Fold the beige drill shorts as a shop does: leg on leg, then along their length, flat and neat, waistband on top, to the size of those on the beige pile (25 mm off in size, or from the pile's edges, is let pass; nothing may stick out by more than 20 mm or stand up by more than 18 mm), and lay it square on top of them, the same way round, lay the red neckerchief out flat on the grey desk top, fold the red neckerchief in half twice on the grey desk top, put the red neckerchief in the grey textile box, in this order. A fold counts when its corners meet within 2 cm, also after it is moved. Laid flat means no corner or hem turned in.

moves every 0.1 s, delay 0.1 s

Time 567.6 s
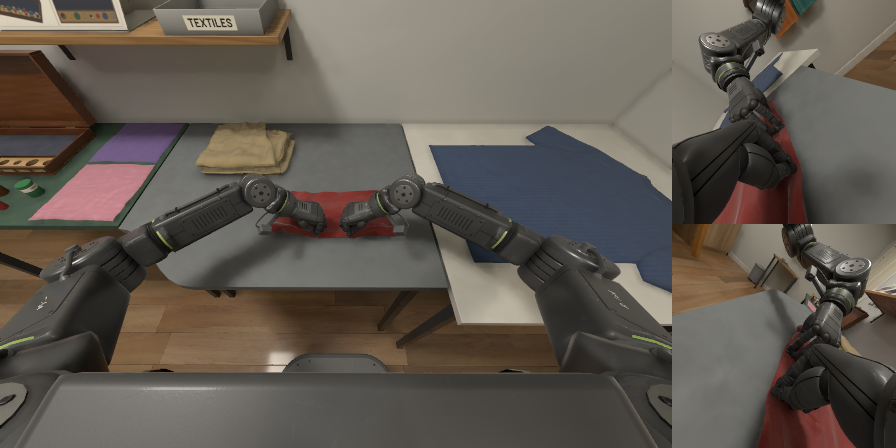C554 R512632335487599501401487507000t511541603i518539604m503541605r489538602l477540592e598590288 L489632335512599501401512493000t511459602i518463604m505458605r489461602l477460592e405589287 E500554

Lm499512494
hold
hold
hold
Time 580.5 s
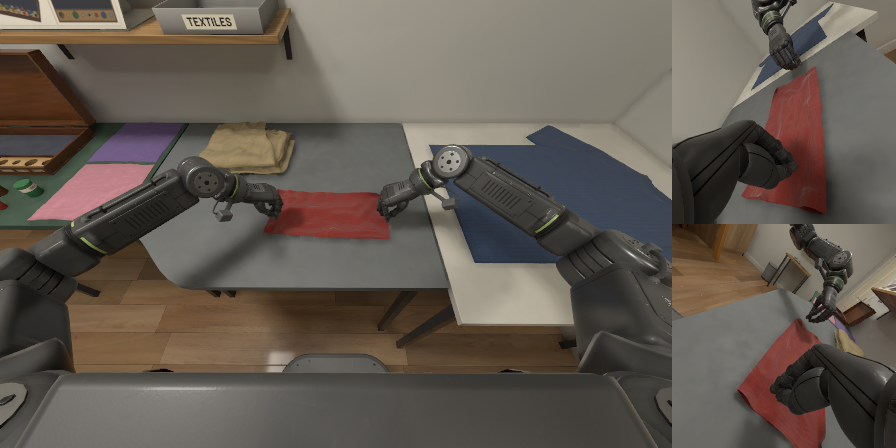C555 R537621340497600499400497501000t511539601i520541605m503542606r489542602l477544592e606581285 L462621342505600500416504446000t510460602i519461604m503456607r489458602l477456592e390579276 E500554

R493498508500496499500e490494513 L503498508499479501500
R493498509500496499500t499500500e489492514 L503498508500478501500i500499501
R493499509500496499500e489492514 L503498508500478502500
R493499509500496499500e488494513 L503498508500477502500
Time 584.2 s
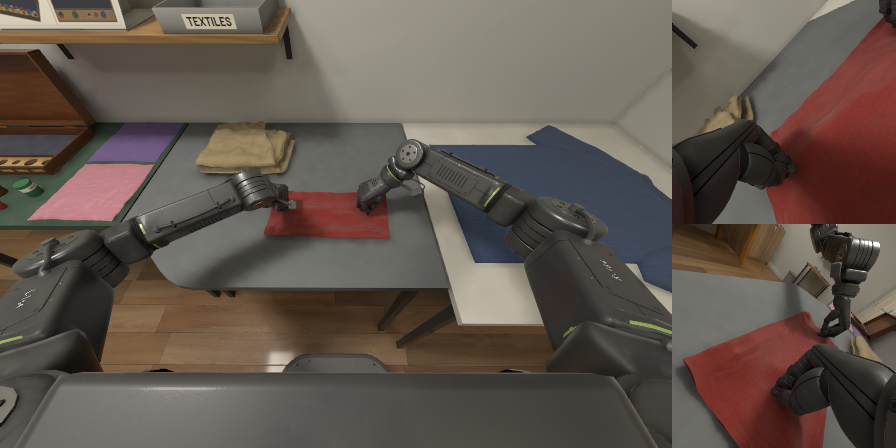C555 R526631352500600501401500483000t509540602i516538604m504542606r489539603l476540592e590579298 L465632355499600500489500401000t512454600i517465603m504460605r489462602l477460592e401584286 E500554

Ri500484491m500489494
Rt506527483
hold
hold
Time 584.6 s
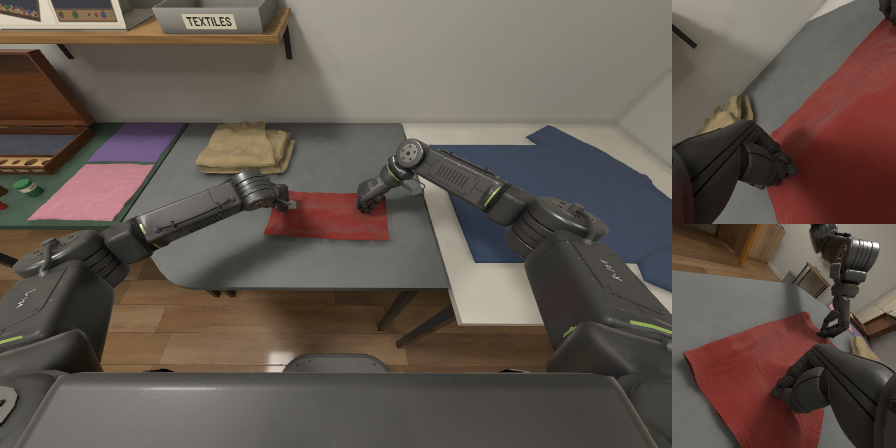C555 R526631352500600501401500483000t510542601i517536603m506544607r489538602l477540592e590579298 L465631355499600500489500401000t511453599i517465602m503460605r489462602l477460592e401584287 E500554

Rt507527484i498485491m498486492 Lt506481487
hold
L500500500
L500501500
R501501499 L500502499
L500502499
L500502499
hold
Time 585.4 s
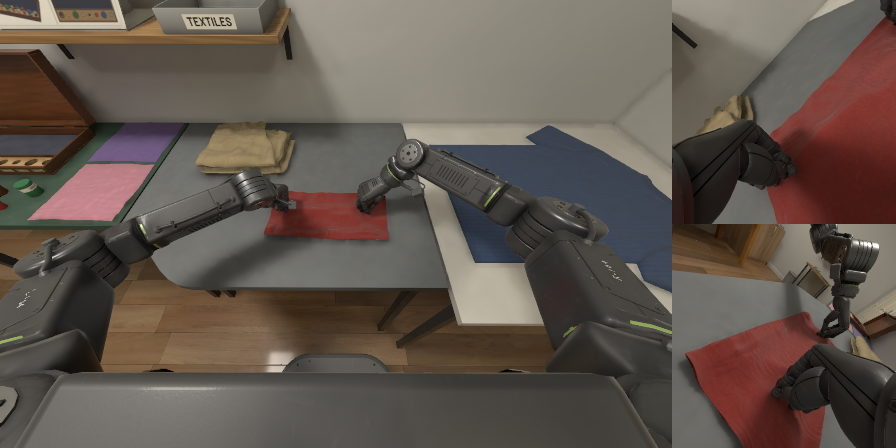C555 R526631352500600501401500483000t510542602i517536603m504544607r489538602l477540592e590579298 L465632355499600500489500401000t511453599i517465602m503460605r489462602l477460592e401584287 E500554

hold
hold
R500502500
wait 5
R501501497500501500500 L501502500500501500500
R501501494500503500500 L501502501500503500500
R501501490499506500500 L502501502500505499500
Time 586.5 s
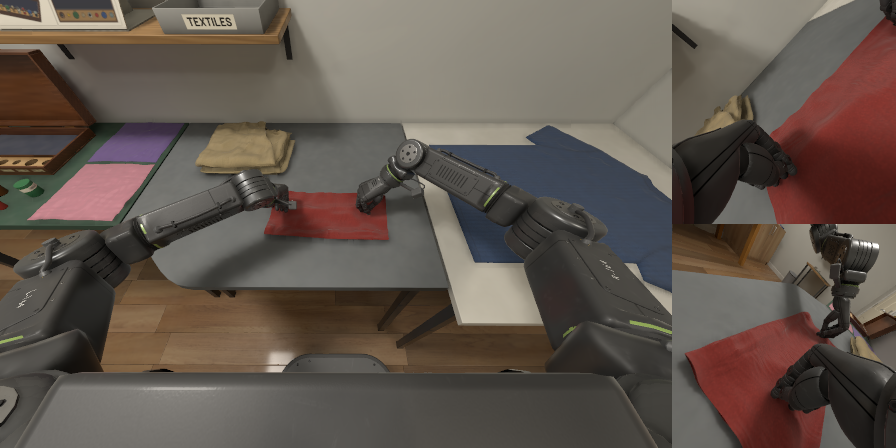C555 R526631352500600501401500484000t510542602i517536603m504544607r489538602l477540592e591579298 L465632356499600500488500401000t511453599i517465602m503461604r489462602l477460592e402584287 E500554

R501501488499507499500 L502501503499507499500
R501502486499508499500 L502501504500508499500
R500502485499509500500 L503502505500509500500
R500502485500509500500 L503502505500509500500
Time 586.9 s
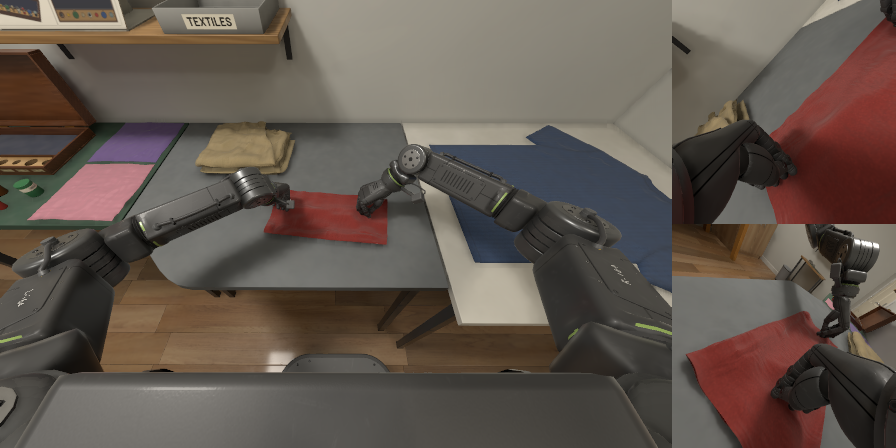C555 R526631349500600500400500491000t510542602i517536603m504544607r489538602l477540592e594579296 L466632357500600500481500402000t511453599i517465602m503461604r489462602l477460592e401584287 E500554

R500502484500510500500 L504501505500510500500
R500502484500510500500 L504501505500510500500
R500502483499510500500 L504502505500510500500
R499502483499510500500 L505502505500511500500
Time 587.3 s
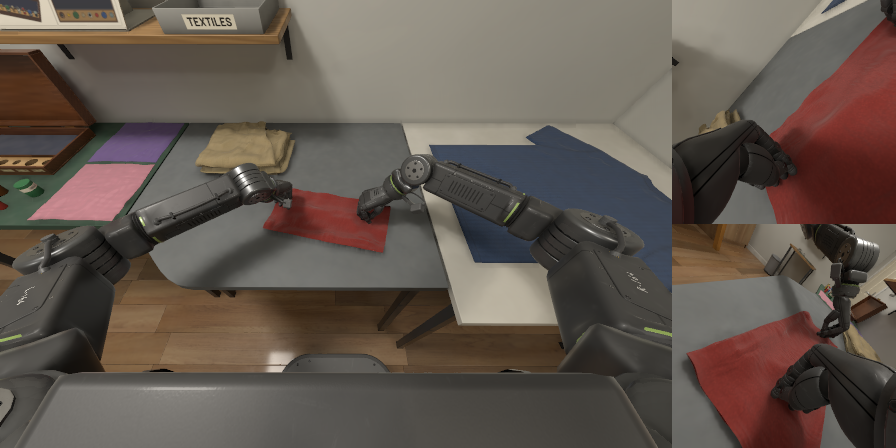C555 R526631343500600501400500504000t510542602i517536603m504544606r489538602l477540592e601579291 L467632359500600500469500405000t511453599i517465602m503461604r489462602l477460592e402583288 E500554

R499502482499511500500 L506502505500511500500
R498502483499511500500 L506501505500511500500
R498502482499511500500 L507501505500511500500
R497502483500511500500 L507501506500511499500
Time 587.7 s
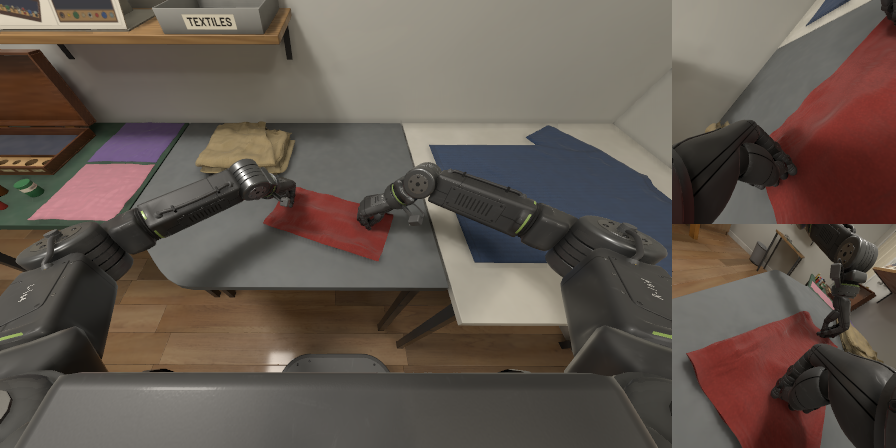C555 R525631339500600500401500515000t510542602i517536603m504544606r489538602l477540592e604579289 L468632361500600500458499409000t511453599i517465602m503461604r489462602l477460592e403582289 E500554

R497502483500511500500 L507502505500512499500
R497502483499511500500 L507502505500512500500
R496502483499511500500 L508502504500511500500
R496502484499511500500 L508501504500511500500
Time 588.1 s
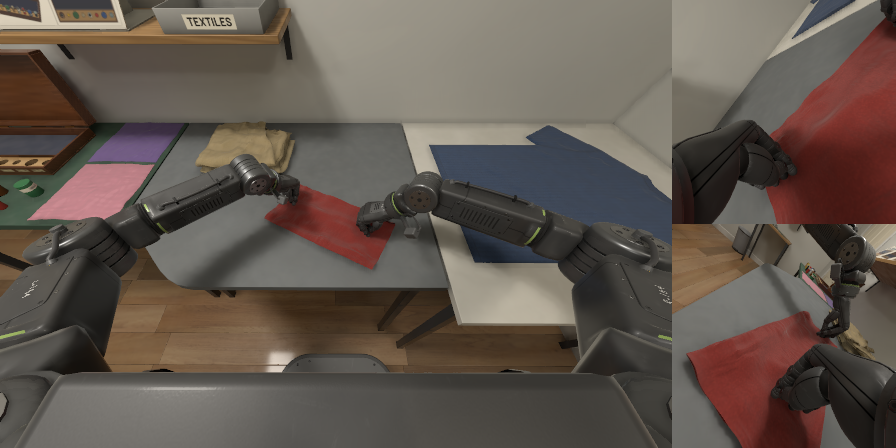C555 R524631333500600500404500528000t510542602i517536603m504544606r489538602l477540592e607579286 L471632363500600500446500416000t511453599i517465602m503461604r489462602l477460592e405581291 E500554

R496502485500511500500 L508502503500510500500
R495502485500510500500 L508502503500510500500
R495502485500510500500 L509502503500510500500
R496502486499509500500 L509502503500510500500
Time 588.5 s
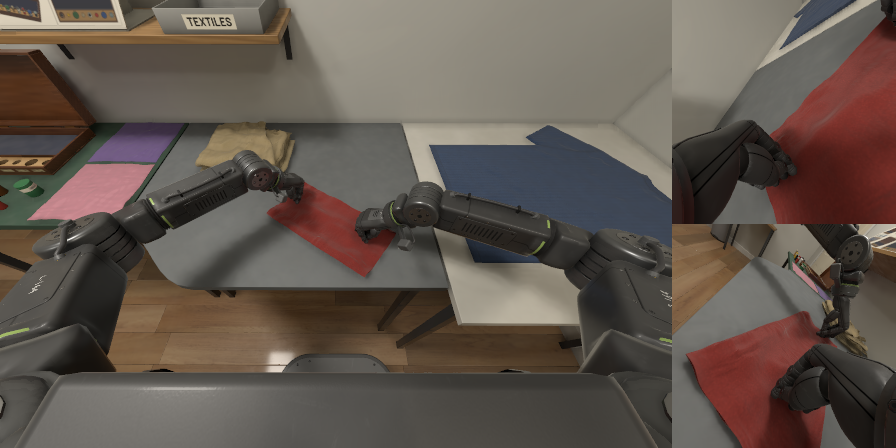C555 R523631328500600501409500541000t510542602i517536603m504544606r489538602l477540592e609580283 L473632364500600500436500423000t511453599i517465602m503461604r489462602l477460592e407581293 E500554

R496502488499509500500 L508502502500509500500
R496502489499509500500 L508502502500509500500
R496502489500508500500 L507501502500508500500
R496502491500507500500 L506501501500506499500
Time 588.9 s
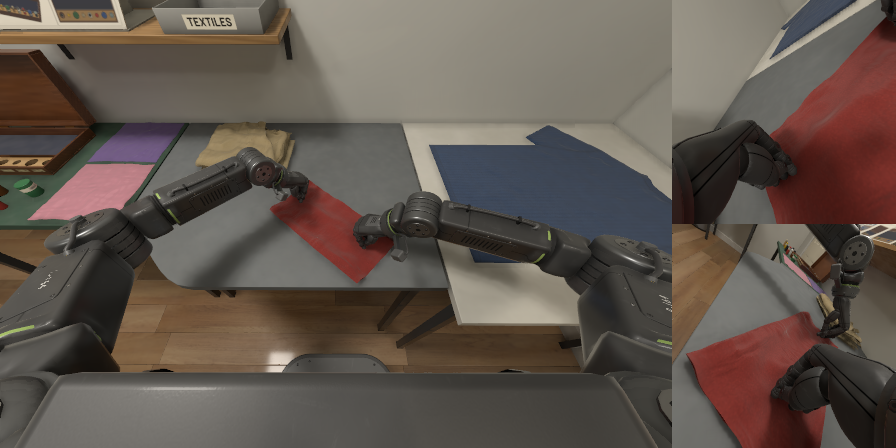C555 R521631324500600500414500550000t510542602i517536603m504544606r489538602l477540592e609582282 L476632366500600500428499431000t511453599i517465602m503461604r489462602l477460592e410581295 E500554

R498502494 L504501500500504499500
hold
hold
hold
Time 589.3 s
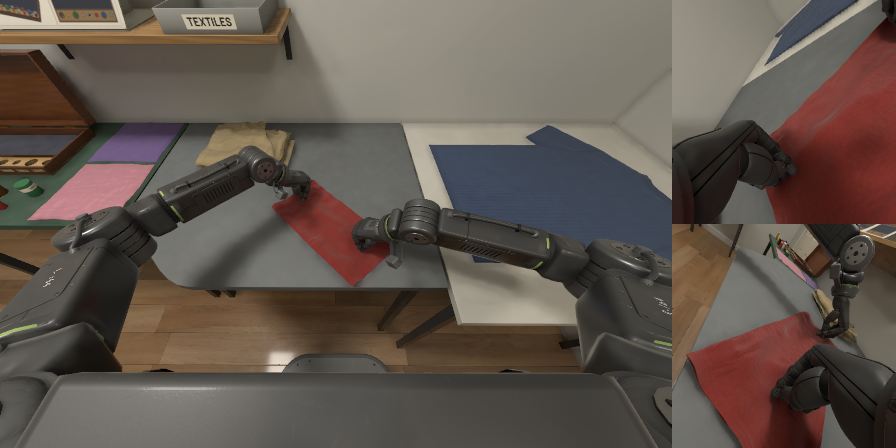C555 R520631322500600500417500555000t510542602i517536603m504544606r489538602l477540592e609583281 L478632366500600500424500435000t511453599i517465602m503461604r489462602l477460592e411581296 E500554

L500502499
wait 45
R500502498
R499502496499502500500 L502502499500503501500
R497502493499505500500 L505502500500505501500
R496502491499507500500 L507502500500507500500
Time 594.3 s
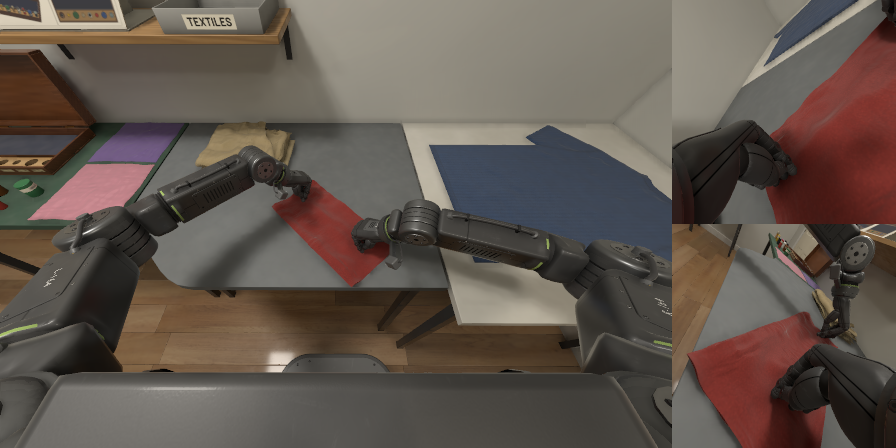C555 R520631321500600500417500556000t510542602i517536603m504544606r489538602l477540592e609583281 L478632366500600500423500436000t511453599i517465602m503461604r489462602l477460592e411581296 E500554

R495502489499508500500 L508502501500508500500
R495502489500508500500 L509502500499509500500
R494502489500509500500 L510502501499509500500
R494502489500510500500 L510502501500510500500
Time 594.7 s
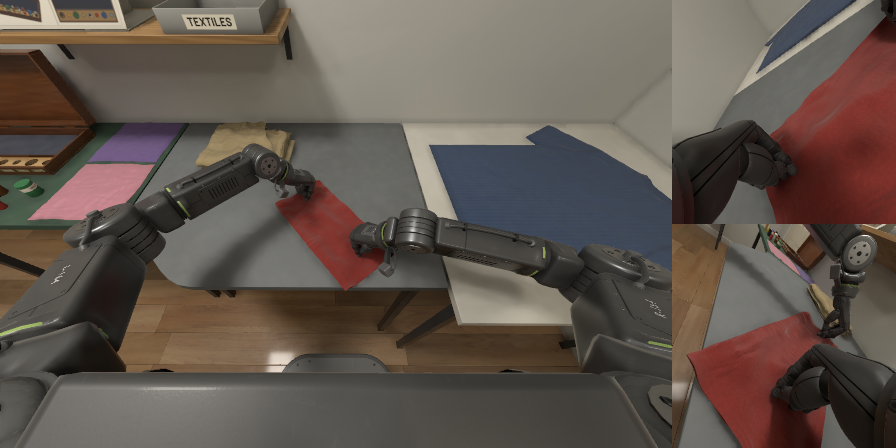C555 R518631318500600500424500565000t510542602i517536603m504544606r489538602l477540592e608586280 L481632367500600500416499445000t511453599i517465602m503461604r489462602l477460592e415581298 E500554

R493501488499510499500 L510502501500510500500
R493502488499510500500 L511502500500510500500
R492502488499510500500 L512501500500511500500
R491502489500511500500 L512501499500511500500
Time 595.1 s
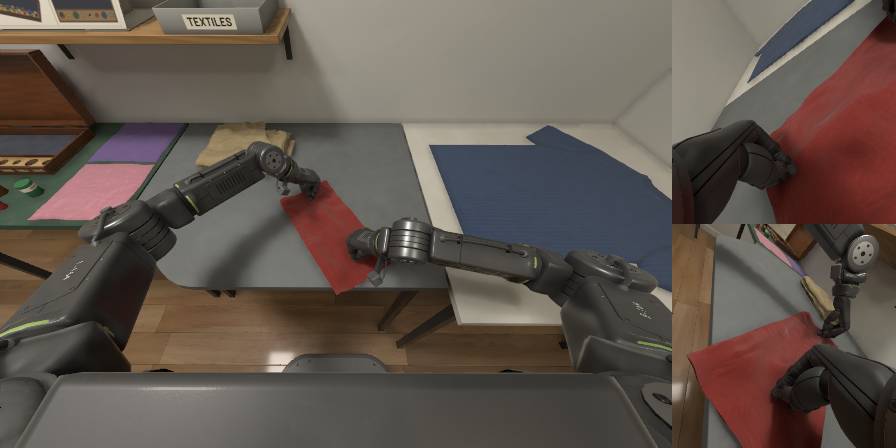C555 R516631314500600500431500573000t510542602i517536603m504544606r489538602l477540592e606589280 L484632367499600500411499454000t511453599i517465602m503461604r489462602l477460592e418581300 E500554

R491501488500512500500 L513502499500511500500
R491501489500512500500 L513502499500511500500
R491502489500511500500 L513501498500512500500
R490502490500511500500 L513501498500512500500
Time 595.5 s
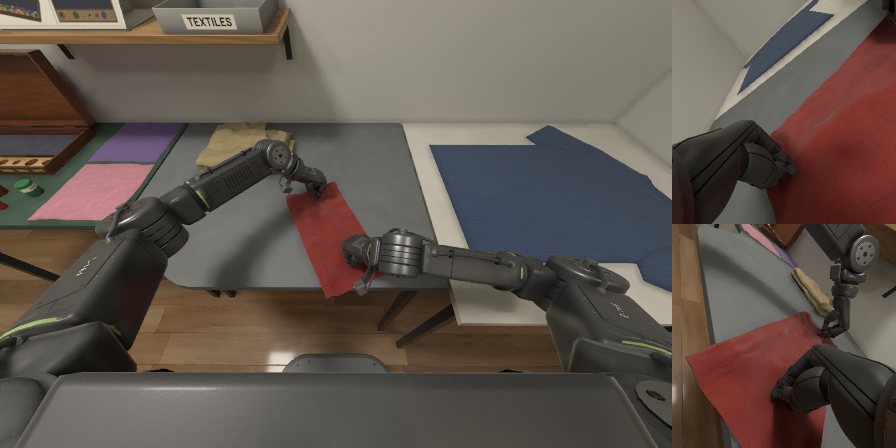C555 R512631310500600500443500582000t510542602i517536603m504544606r489538602l477540592e600595281 L489632367499600500405499468000t511453599i517465602m503461604r489462602l477460592e424582302 E500554

R489501489499511500500 L514502498500512500500
R490501490499511500500 L514502497500511500500
R490502491500511500500 L513501497500511500500
R491502492500511500500 L513501496500511500500
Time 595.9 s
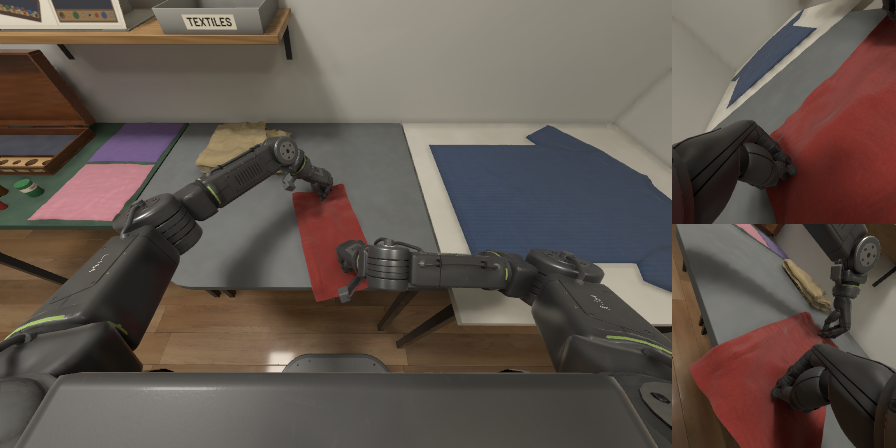C555 R508631307499600500454500589000t510542602i517536603m504544606r489538602l477540592e595591289 L494632367499600500402499481000t511453599i517465602m503461604r489462602l477460592e429582304 E500554

R492501493500511500500 L512502496500511500500
R493501493499510499500 L512502496500510500500
R493501494499510499500i498486492 L512502496499510500500
R493501494499509499500 L512501495499509500500
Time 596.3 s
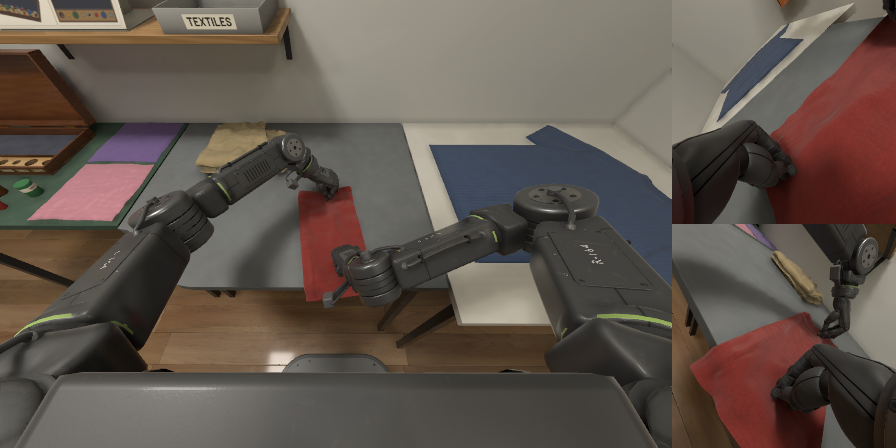C555 R505631305499600500466500594000t510542602i517536603m504544606r489538602l477540592e584569305 L498632366499600500400499494000t511453599i517465602m503461604r489462602l477460592e434581306 E500554

R493501495499509500500 L511501495500509500500
R493500495499508500500 L510501495500508500500
R494501496500508500500 L509502496500508500500
R496501497 L507502497
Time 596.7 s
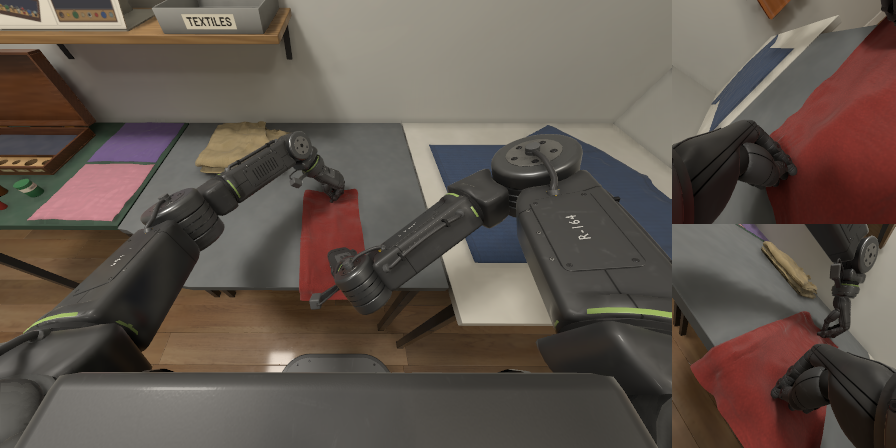C555 R503631303499600500476500597000t510542602i517536603m504544606r489538602l477540592e571556310 L502632365499600500400499504000t511453599i517465602m503461604r489462602l477460592e439581307 E500554

R498501498
hold
hold
hold
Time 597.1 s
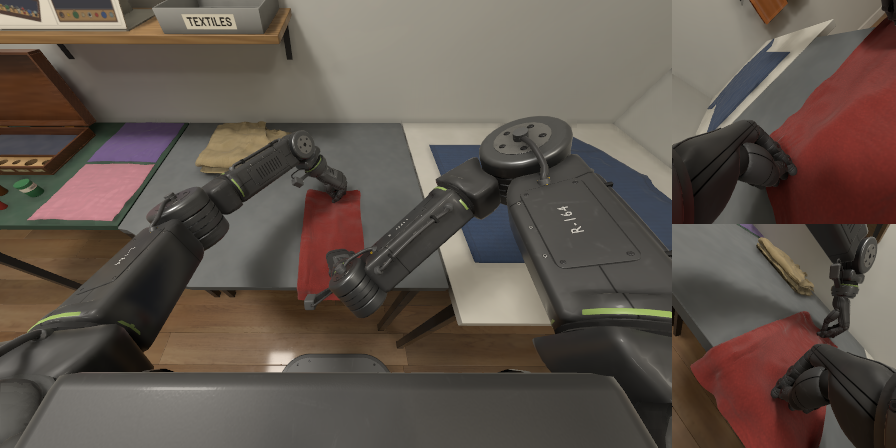C555 R502631303499600500478500598000t510542602i517536603m504544606r489538602l477540592e568554311 L502632364499600500400499506000t511453599i517465602m503461604r489462602l477460592e440581307 E500554

Re496493501
hold
hold
hold
hold
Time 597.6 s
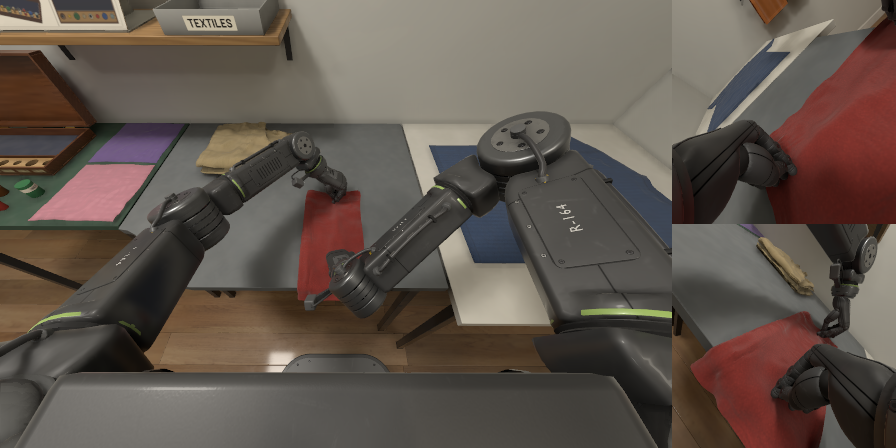C555 R502632303500600500478500598000t510542602i517536603m504544606r489538602l477540592e566552311 L502632365499600500400499506000t511453599i517465602m503461604r489462602l477460592e440581307 E500554

hold
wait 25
R501490500499499500500e500484499 L499488497500499500500
R502480501499497499500e504475498 L498476496500498499500
R503477502500496499500e508474497 L496471495500496498500
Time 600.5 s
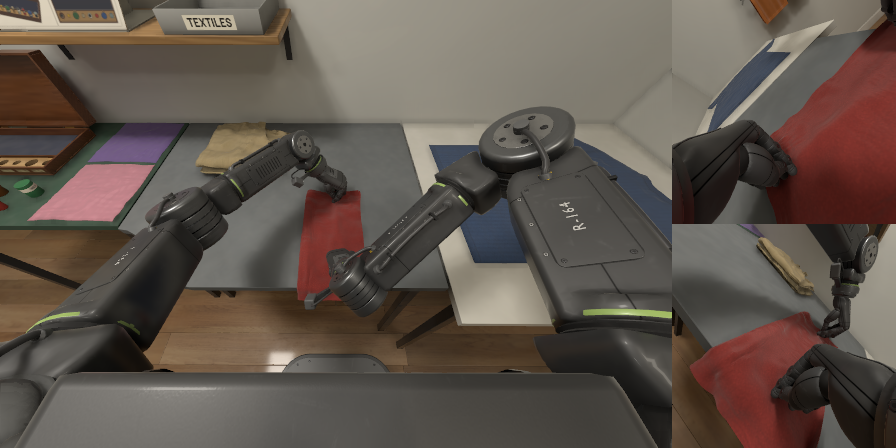C555 R503628303500600499477501597000t510543602i517536603m504545607r489538602l477540592e566547311 L502629364500600500400500505000t511453599i517465602m503460605r489462602l477460592e438580306 E500554

R504482501500495500500e512481496 L494476494500494498500
R507488503500494500500 L491482492500491497500
R510491504500492500500 L488486491501489496500
R512493506500491500500t505514493i499495497m500491495r500504500l500504500 L485488489501487496500t505484490i499509494m501507495r500496500l500496500
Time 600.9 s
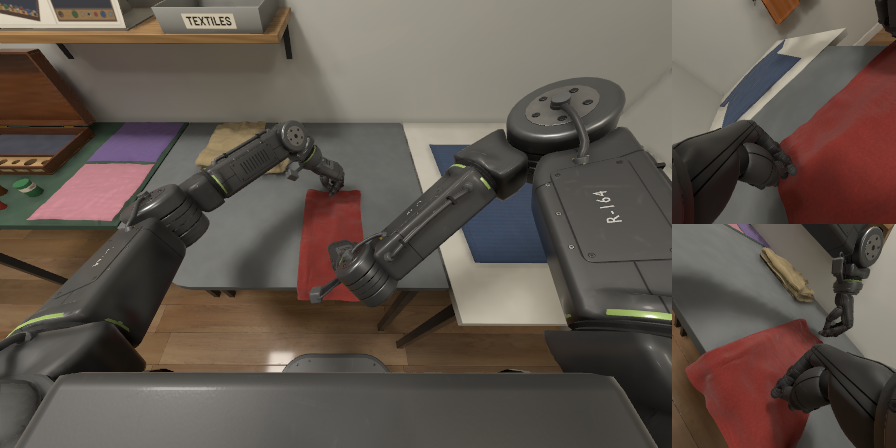C555 R505623304500600499470501595000t510543602i517536603m504545607r489538602l477540592e571541309 L499621362503600501400503495000t511453599i517465602m503460605r489462602l477460592e429579305 E500554

R513493505500491500500t503508496i500498499m499493496 L483490487501485495500t503491497i500505497m501504497
R514494505500490500500t503505498i501499500m499494497 L481492485501483494500t502500502i501500499m501502499
R516495506501489500500t502499500i502502501m499496498 L479493484502481494500t502509506i503495500m501500500
R517497506500489500500t502498501i501502501e532495487 L478495483502480493500t501511505i503495500m501500500
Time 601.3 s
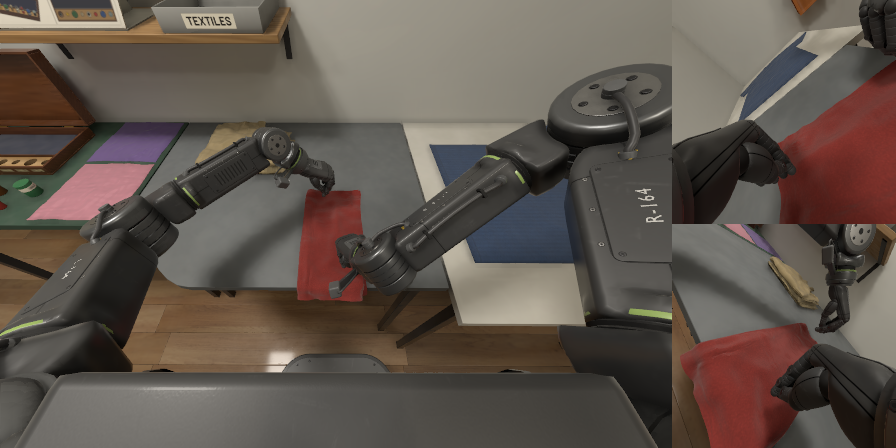C555 R510621306500600499458501591000t510542602i519539604m502545607r489542602l477544592e581537306 L493618357509600504404510475000t511453601i518463602m502459606r489458602l477456592e415580298 E500554

R517498506500489500500t501496501i501502501m500497499e535500486 L478496483502479493500i502496500
R517499506500489500500t501497501e534503485 L478497483502480493500t499513503i502496501
R516499506500490500500e530503485 L479499484501481494500t499512503
R511499504500493500500m501498499e520502489 L486499488501487495500t498508503i501498501m500501499
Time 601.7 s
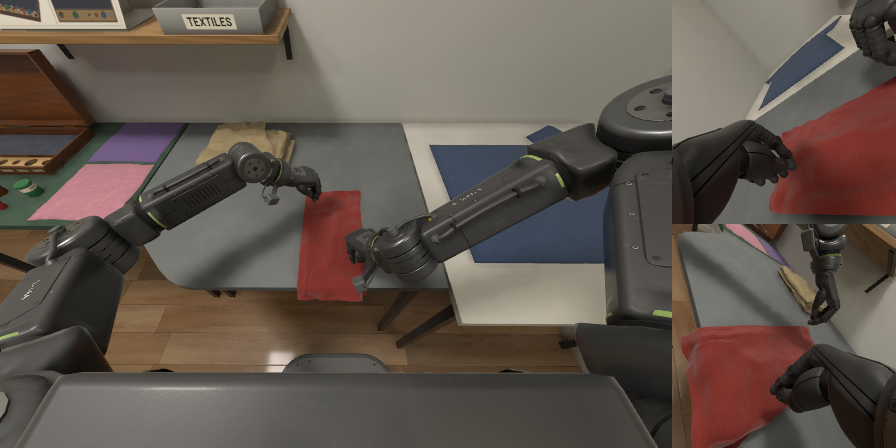C555 R516621309500600499446501584000t510540602i519540605m502544607r489542602l477544592e592538301 L485617352515598510414518452000t512453601i519461601m503458606r489458602l477456592e402582289 E500554

Re510502494
R502500500 Li502498501
Rt501498500 Lt497508503i502498501m501501499
Lt497511504i502497502m501500500
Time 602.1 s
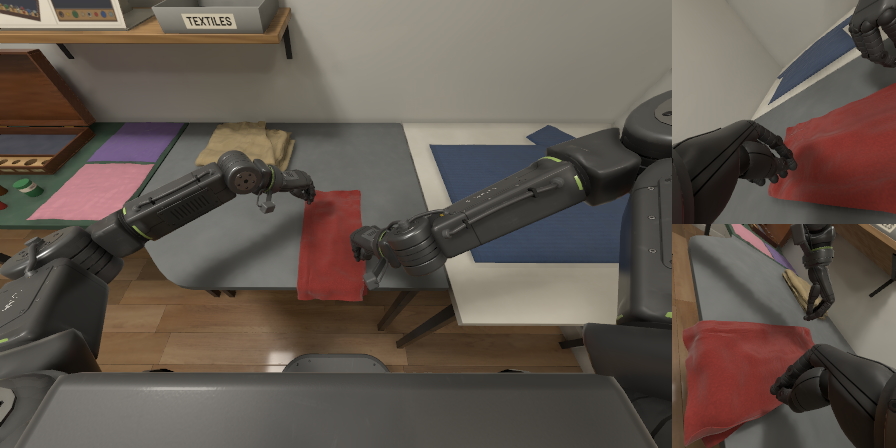C555 R517620310500600499444501583000t510540602i519540605m503544607r489542602l477544592e595538299 L484617351517598511417521447000t512453602i520461602m502458606r489458602l477456592e400582286 E500554

Rt501499500
Rt501500500i500501500 Lt496511503
Lt496511503i501497501
hold
Rt501500500 B495501500
Ri501502501 B481502500
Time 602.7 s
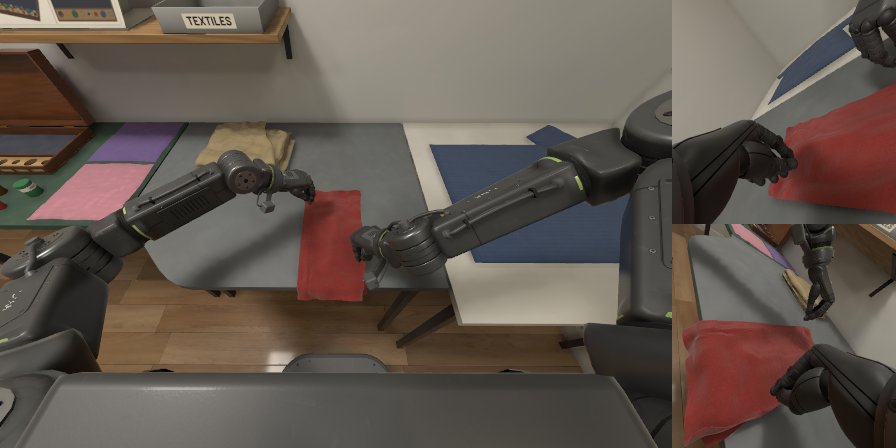C555 R517620309500600499444501583000t510540602i519538604m503544607r489542602l477544592e595538299 L484617351517598511417520448000t512455603i521459603m503458606r489458602l477456592e400582286 E500554

B466503500
B456504500
B455504500
B463503500
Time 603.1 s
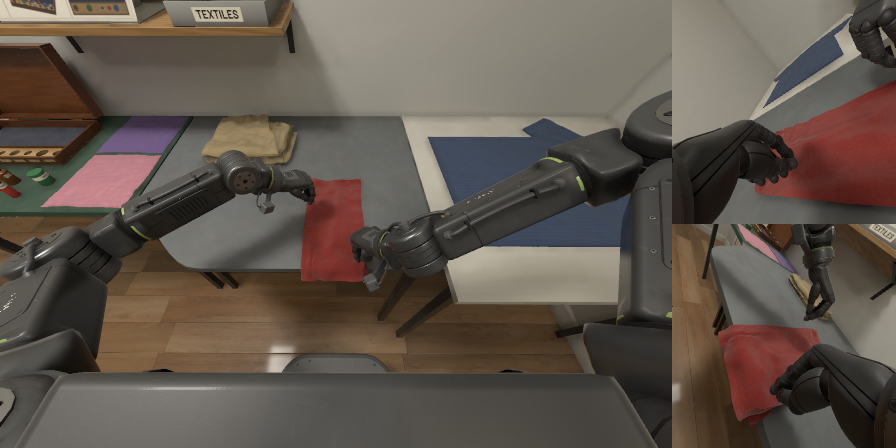C555 R517620309500600500444500583000t510540602i520539605m503544607r489542602l477544592e595538302 L484616350517598511417521448000t512455603i521459603m503458606r489458602l477456592e400582289 E500554

B479502500
Rt500500501 Lt495510503
Rt500499500m500497498
Li502498501
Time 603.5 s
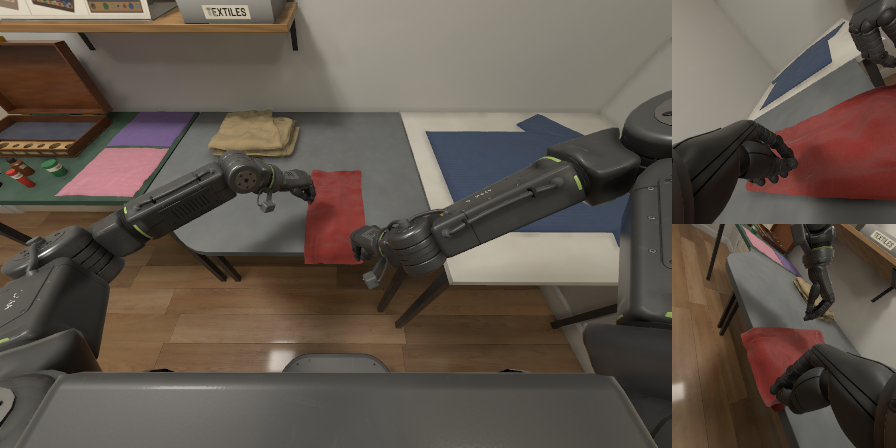C555 R517621310500600499444501583000t510540602i520540605m503544607r489542602l477544592e595538299 L484617351517598511417520448000t512455603i521459603m503458606r489458602l477456592e400582287 E500554

Rt500499500
Rm501498499
hold
hold
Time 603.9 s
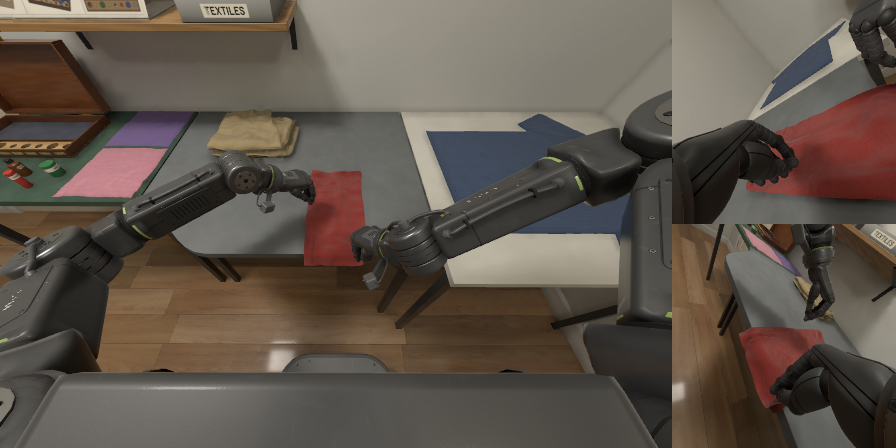C555 R517620310500600499444501583000t510540602i520540605m503544606r489542602l477544592e595538299 L484617351517598511417520448000t512456603i523458603m503459606r489458602l477456592e400582287 E500554

Li500499500
Lt495509502
hold
hold
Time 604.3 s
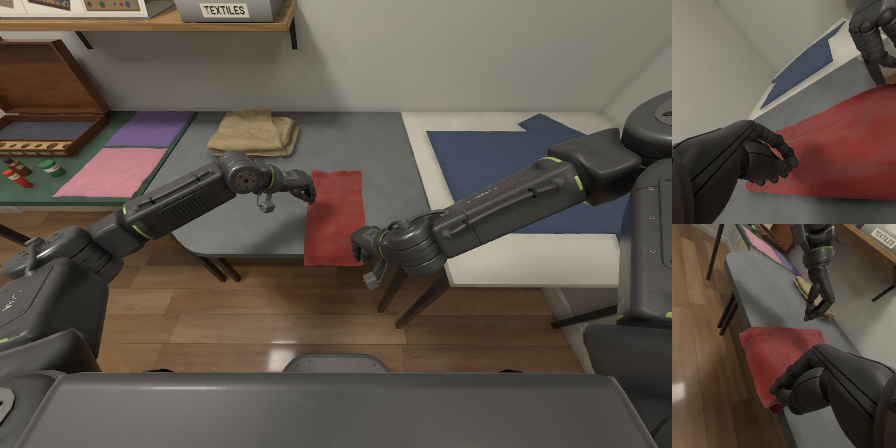C555 R517620310500600499444501583000t510540602i520540605m503544606r489542602l477544592e595538299 L484617351517598511417520448000t512456603i522458603m503459605r489458602l477456592e400582287 E500554

Lt496505501i500501500m500501500
R503498502501499502500t500496501i501504501m500501500r500503500l499503501 L499499495501498499500t496508502i500499500m499497500r500497501l499497501
R507496506503497506500t500482503i502515503m499512501r499514502l497513502e526513485 L498498488501495496500t495523504i501489502m499486502r499485502l497487502
R511495511505495509500t499466502i501532503m499528501r499529501l498526501e538523476 L497497481502492494500t494539503i500470502m498468502r499471501l498474501
R514495513507494511500t501465501i501533502m500527500r500529499l501529498e544528469 L498496478502490492500t495540501i500467501m500468501r500471499l500475499
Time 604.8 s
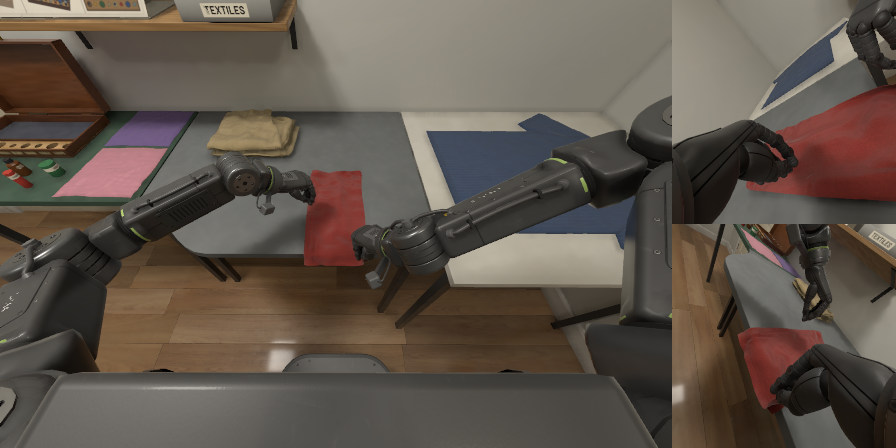C555 R518620310498600500443499582000t510535603i520543606m503547607r489547603l475548593e598539297 L483617349518598512419522446000t511461604i523456604m502455606r489453604l475452593e399582285 E500554

R515495514508495512500r501519498e541525467 L498497476503490491500t500524499i498477499m501480498r501481498l503480497
R515495513509495513500i498514497m501510498r501510498l503510497 L497497476503490490500t503510499i498489499m502491498r501490498l502489497
R514495513509496513500t501497500i498507498 L497498475504490490500t503503499i497496500
R513495511509496513500i498505498 L497498475504489490500t503501499i497499500l501497499
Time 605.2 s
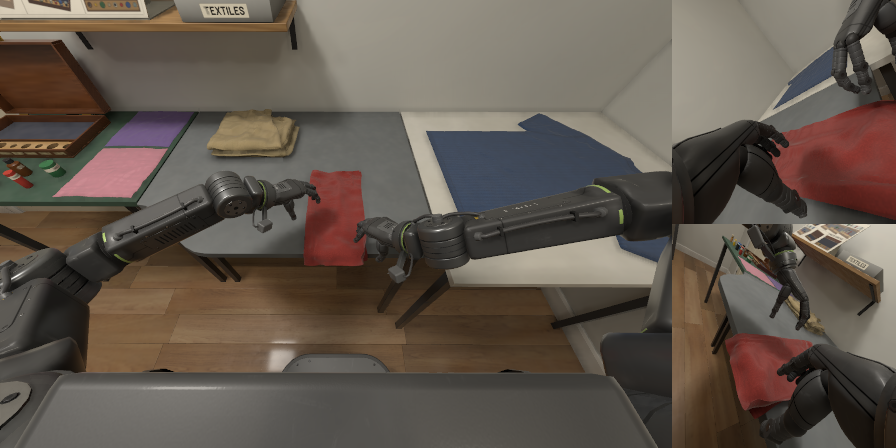C555 R522618316483598508439483577060t511501604i520573608m503575607r489576602l476577591e612548286 L482616342527595518429532437063t508499606i522423605m503424606r489424602l476423591e393584277 E500554

R512496509510497513500t501500500 L498499475505490490500
R511497507510498513500i499501499 L498499475505490489500
R508498504511499513500t501500500 L499499476506491489500t501500500
R506499502512500513500 L499500477507492488500
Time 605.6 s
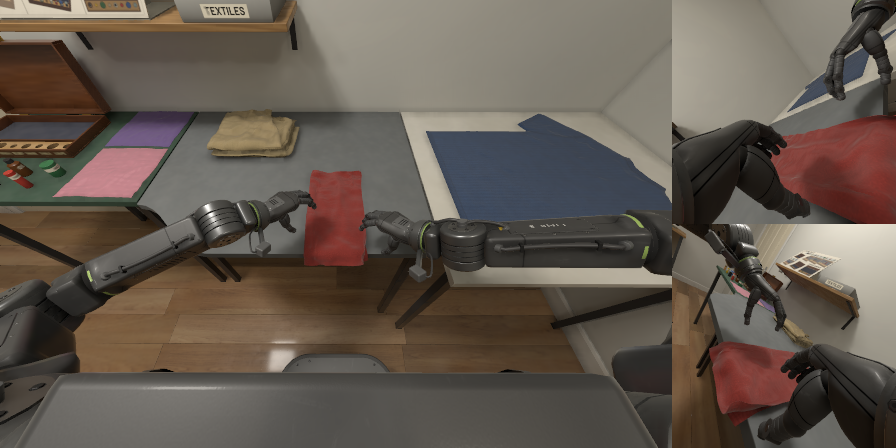C555 R526616320466592520440462571064t512501604i518577606m503578606r489578602l477579590e622558273 L482615333537589528444545431065t511500605i519422605m503423606r489422602l477421590e389591263 E500554

R504500499512501514500 L500501478508493488500
R502501497513502514500 L500502479509493488500i499500501
R501502494513504514500 L500502480511493488500t501499500
R501503492513505514500 L500503481513493487500m500500499
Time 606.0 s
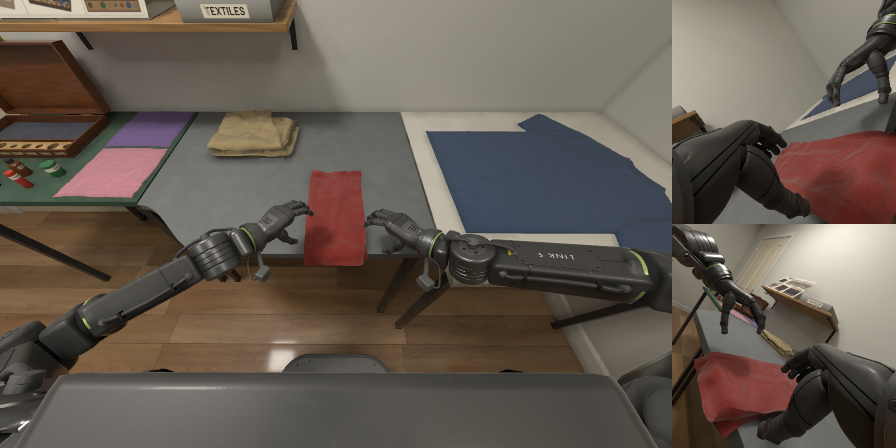C555 R527616321454583532448445565064t512501604i518577606m503578606r489578602l477579590e625566265 L482615326545581538456558431065t511500605i519422605m503423606r489422602l477421590e389597252 E500554

R499503490513506515500 L500504482514493488500
R498503488514507515500 L501505482515493489500
R497502487514508514500 L501506482514493490500
R497502486514509512500 L501506481514492492500
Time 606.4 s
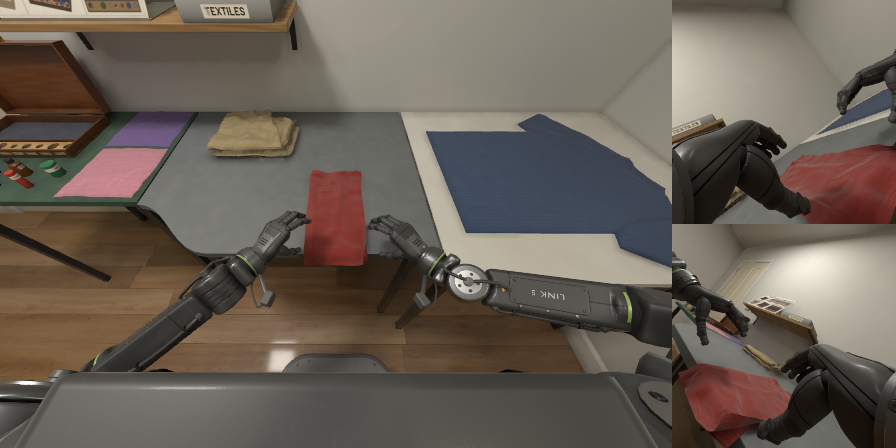C554 R527617319444568547463428559064t512501604i518577606m503578606r489578602l477579590e625576259 L482615321553566554472574439064t512499605i518422606m503423605r489422602l477421590e398609232 E500554

R496502485513511510500e491522500 L502507479512491493500
R495503482512512508500 L503506477511490495500
R494504478511514506500 L504506474511489496500
R493505473511517505500 L505506472511487497500
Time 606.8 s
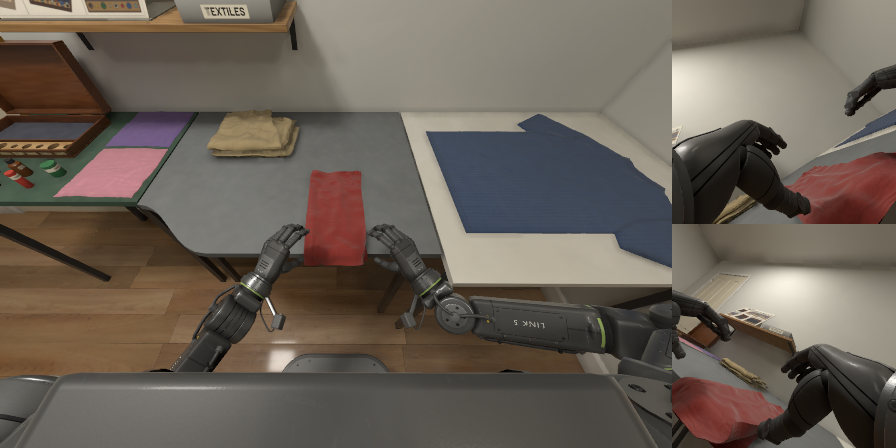C554 R526617314443551564480415549064t512501604i518577606m503578606r489578602l477579590e622584258 L483617314552551569485584449064t512499605i518422606m503423605r489422602l477421590e417617210 E500554

R491506471510518504500 L505507471510487497500
R490507471509518503500e476543484 L505507472509487498500
R490508474507516502500e476539480 L505508476508489498500
R491508479506513501500e479532480 L504509481506491498500
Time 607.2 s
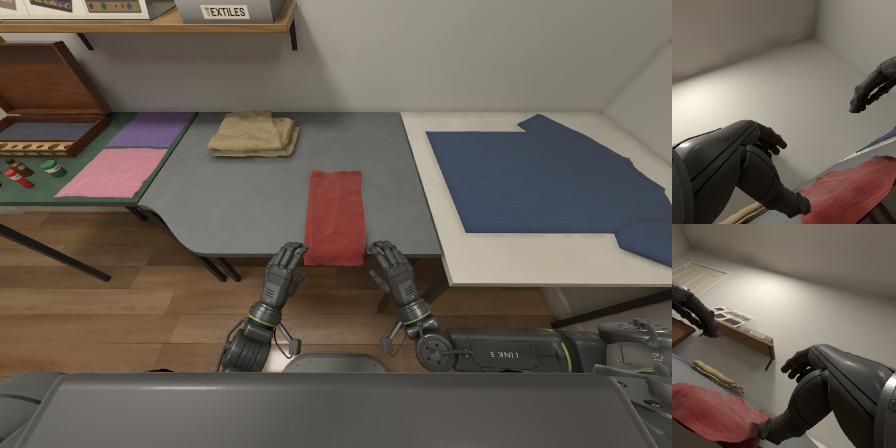C554 R523619305455539581494409541064t512501604i518577606m503578606r489578602l477579590e615597255 L484619305542540582495591458064t512499605i518422606m503423605r489422602l477421590e444614190 E500554

R493512486504509500500e483524483 L503513488504494499500
R494517493e487518484 L501519494e510499499
R495526498e488516483 L500527500e496507507
R496534502500500500500e486516481 L501535503e488512513
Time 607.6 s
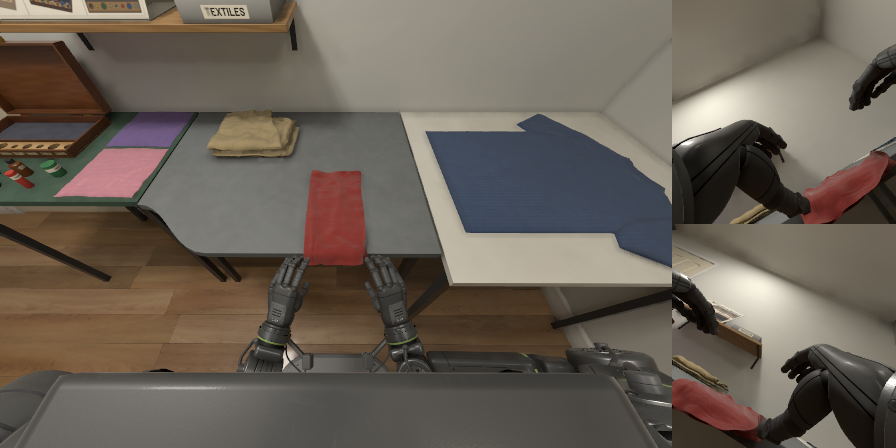C554 R521623300466534588500407536064t512501604i518577606m503578606r489578602l477579590e608607248 L485623300534534587500593464064t512499605i518422606m503423605r489422602l477421590e457609185 E500554

R497533503e487514484 L501532503e489512514
R498521502e492508490 L500520502
hold
hold
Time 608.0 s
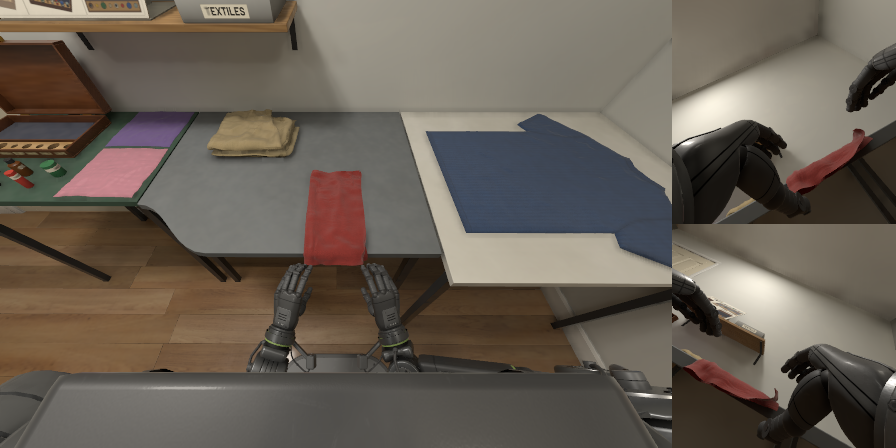C554 R520634301466534588500407536064t512501604i518577606m503578606r489578602l477579590e604612243 L486634301535534587500593464064t512499605i518422606m503423605r489422602l477421590e453613189 E500554

hold
L500500500
hold
hold
R499500501 L500501501
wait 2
